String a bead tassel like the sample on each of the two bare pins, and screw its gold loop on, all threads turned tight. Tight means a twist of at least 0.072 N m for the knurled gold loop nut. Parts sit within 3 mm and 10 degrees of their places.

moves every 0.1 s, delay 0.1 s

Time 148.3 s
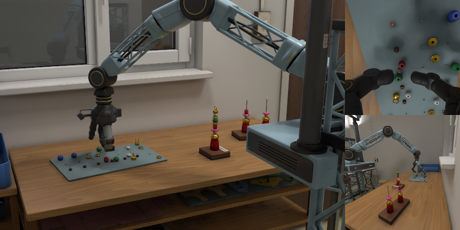C516 R437650650500600500464500593028t500474658i530624657m500525660r470624657e523516611

hold
hold
R500508500
R500517500
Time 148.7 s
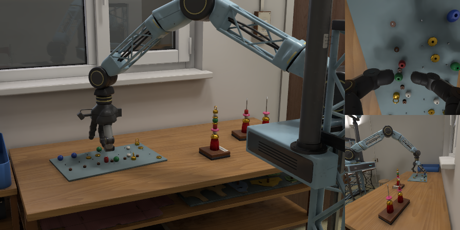C516 R437650650500600500464500593028t500474658i530624657m500525660r470624657e524515611

R500524500
R500524500
R501520500
R501514501
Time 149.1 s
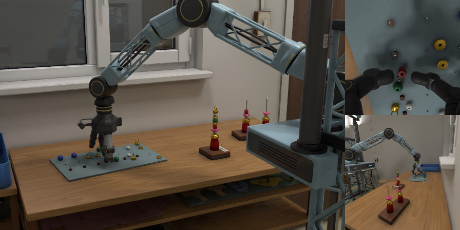C516 R437660650500600500464500593028t500474658i530624657m500525660r470624657e521521612

R500506501
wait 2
Rt500502500m500499500
Rt500505500m500496500
hold
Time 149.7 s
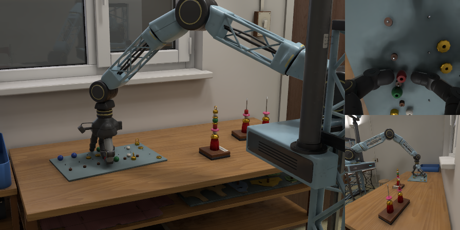C516 R437663650500600500464500593027t500474658i530624657m500524660r470624657e520523613

Rt500504500m500496500
Rt500503500m500496500
Rt500503500m500496500
Rt500503500m500496501
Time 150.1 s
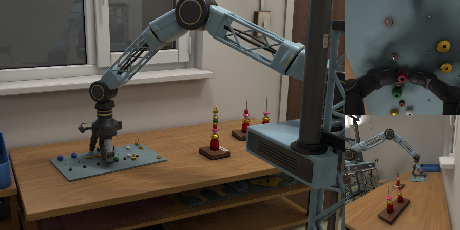C516 R437663650500600500464500593017t500479658i530624657m500519660r470624657e520523613

Rt500504500m500496501
Rt500500499m500499499
Rt500501498i500497502m500496497r500496504
Rt500502497i500493506m500493495r500493506
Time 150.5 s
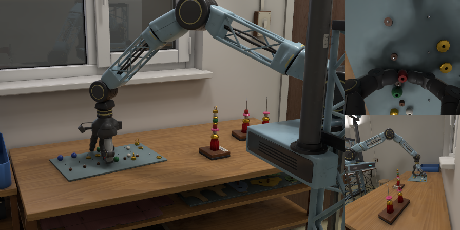C516 R437663650500600500464500593014t500480658i530624657m500518660r470624657e520523613

Rt500503498i500493506r500493506
Rt500504498i500492506m500493497r500492506
Ri500492506m500494498r500492506
Ri500492506r500492506
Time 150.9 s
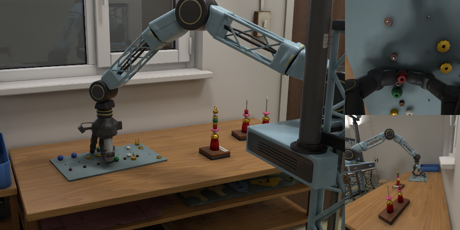C516 R437663650500600500464500593012t500480657i530616664m500516659r470617663e520523613

R501501499i500492505r500492505
Rt500504499i500492505r500492505
R501501499i500492505m500493497r500492505
R501496499i500492505r500492505
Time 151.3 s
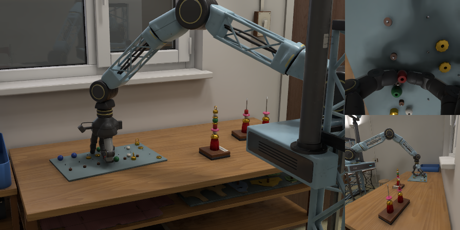C516 R437663650499600501464499593012t500481657i530612667m500516659r470612667e520522612

R501490499
R501480500i500492505r500492505
R503472503499499499500t500505498i500492504r500492505
R513470507500497500500r500492504
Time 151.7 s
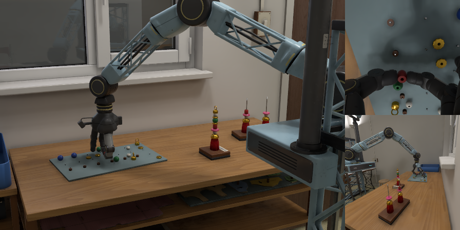C516 R437656650500600500464500593012t500481657i530603673m500516659r470604672e521520612

R524472512500496500500
R534474518500496500500i500495502
R541478523499496500500r500497501
R545481524499495499500
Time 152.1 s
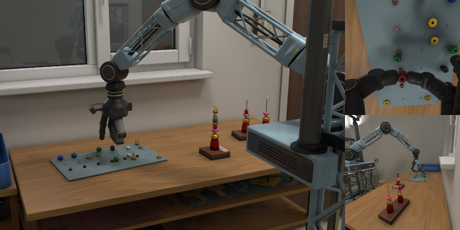C516 R449645656499600501459499591012t500481657i530596675m500516659r470597675e530508613

R546483525500495499500e533477515
R546484525500495499500e533478514
R547484525499495500500
R546484525500495500500
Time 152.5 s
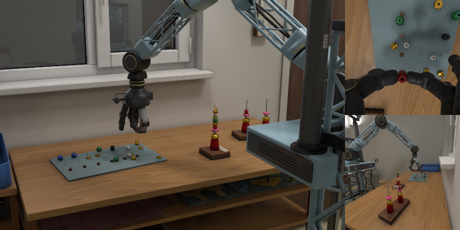C516 R469637667500600500452499587012t500481657i530594676m500516659r470595676e544497619

R546485525500495499500
R546485524500495499500
R546484525500495499500
R546483525500495500500
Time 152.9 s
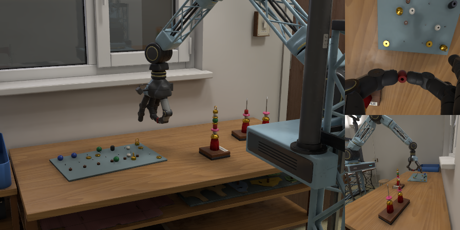C516 R490631677499600501445499583012t500481657i530594676m500516659r470595676e559488623

R546485525499495500500
R547485525499495499500
R547484525500495499500
R546484524500495500500
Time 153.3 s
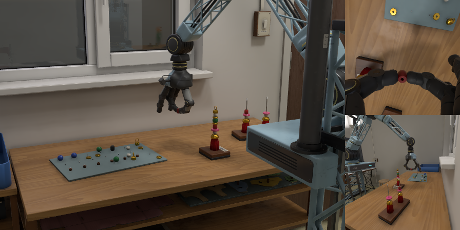C516 R510624688500600500438500579012t500481657i530594676m500516659r470595676e573482626

R546485525500495500500
R546485525500495499500
R546484525500495499500
R547484524500495500500
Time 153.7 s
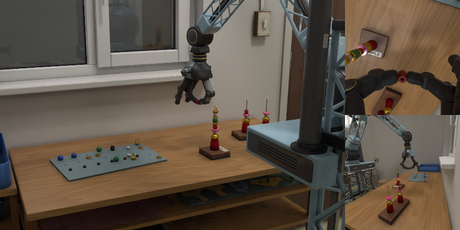C516 R531617699500600500432500573012t500481657i530594676m500516659r470595676e586477627

R547486525500495500500
R546486525500495499500
R546487525500495499500
R547489525500495500500
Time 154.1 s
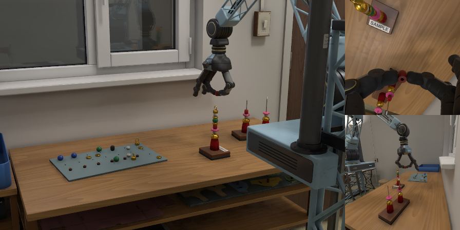C516 R551610709500600500427500568012t500481657i530594676m500516659r470595676e597475628

R548490526500495500500
R548492526500495499500
R548494525500495499500
R548496525500495500500
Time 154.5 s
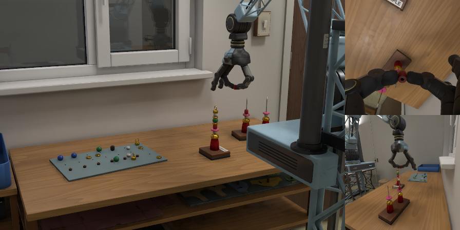C516 R572606720500600500421500562012t500481657i530594676m500516659r470595676e608475630

R548497526501495500500
R548499526501496500500
R547501525500496500500
R544504523500495499500e523511513
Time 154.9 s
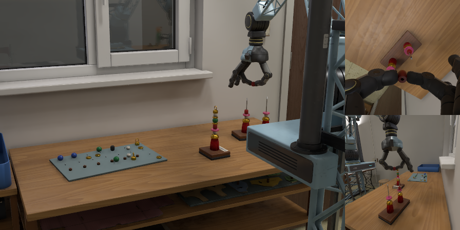C516 R594605731499600500417500556012t500481657i530594676m500516659r470595676e617477634

R537506520501496499500e520511512
R525509513501497500500e512509510
R513510507
R505506503
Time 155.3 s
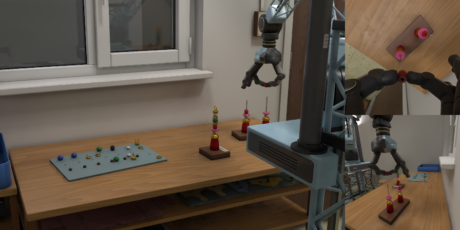C516 R608609739500600500414500551012t500481657i530594676m500516659r470595676e625482640

hold
hold
hold
R500500500t500504499m500492496
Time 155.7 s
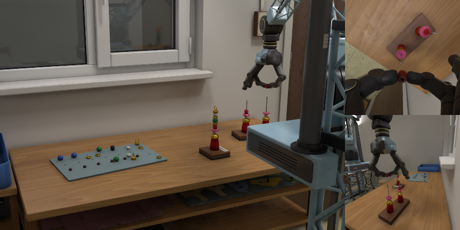C516 R608610739500600500414500551012t500481657i530594676m500516659r470595676e626483641

hold
hold
R499501500
hold
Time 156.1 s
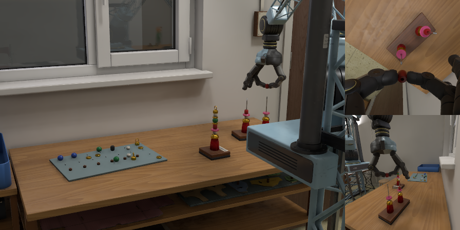C516 R609610739500600501414500551012t500481658i530594676m500516659r470595676e626483641

R500500500
hold
hold
R500506499
R501513499
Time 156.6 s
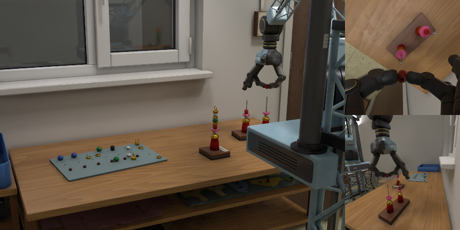C516 R608610739500600501414500551012t500481658i530594676m500516659r470595676e626483641

R501516499
R501515498
R500512498
R500509499
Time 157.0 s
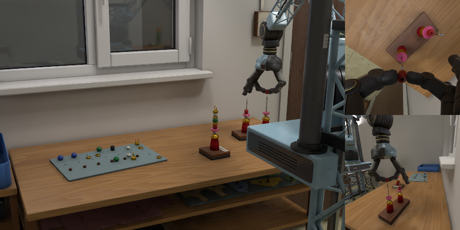C516 R609617739500600500414500551012t500481658i530594676m500516659r470595676e626485643

R501506501
R501504501
R500504501
R500504500
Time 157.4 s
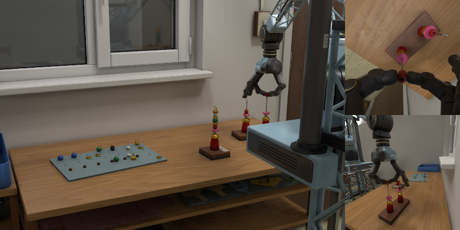C516 R609619739500600500414500551012t500481658i530594676m500516659r470595676e626486644

hold
hold
R500500500
hold
R500501500
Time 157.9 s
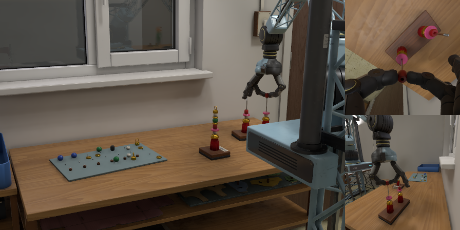C516 R609620739500600501414500551012t500481658i530594676m500516659r470595676e626487645

R500505499
R500512499
R500519500
R500524500
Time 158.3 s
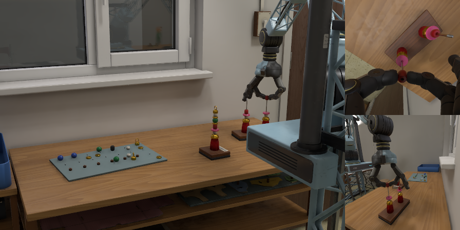C516 R609624739500600500414500551012t500481658i530594676m500516659r470595676e626488646

R500526500
R500524500t500503499m500494497
R500519500t500501499m500498499
R500512500t500499500m500501500
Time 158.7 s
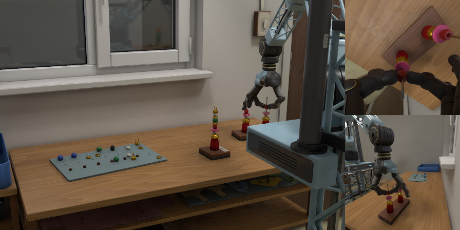C516 R609635739500600500414500551012t500481658i530594676m500516659r470595676e626493650

R499506499
Rt500499500m500501500
R500500500t500499500
Rt500496500m500503500
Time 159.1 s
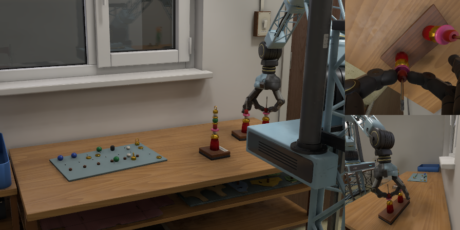C516 R609637739500600500414500551015t500479658i530594676m500518660r470595676e626494652

Rt500495500m500504499
Rt500496500i500504498r500504498
R500498500t500498500i500515492m500502500r500515492
R500491500i500520489r500520489
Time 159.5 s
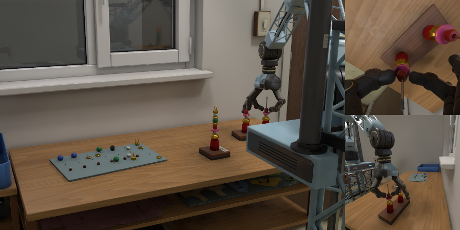C516 R609637739500600501414500551023t500475658i530596675m500521659r470596675e626494652

R500481500i500520488r500520488
R500470499i500516489r500515490
R500462500t500499500i500510492m500502501r500510492
R500461500t500497500i500506495m500504501
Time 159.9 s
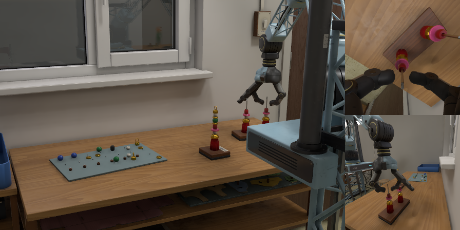C516 R609627739500600501414499551024t500475658i530620661m500522660r470620661e626490648

R498465499499499500500i500503497r500504496
R491474497i500502498
R482483494m500501500r500503497
R469494489500499500500i500504497r500503497
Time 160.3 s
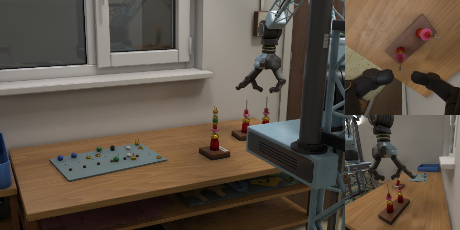C516 R606614738500600500414500550030t500472658i530622660m500525660r470621660e625484642

R459501486500498500500
R453506483500498500500i500502498
R451510482499498500500r500503497
R451511482500498500500
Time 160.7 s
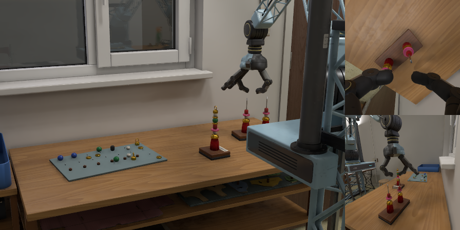C516 R588615731500600500412500548031t500472658i530625657m500526660r470620661e618482640

R451513482500498500500
R451512482500498500500r500503497
R451512482500498500500
R451512482500497500500r500503497
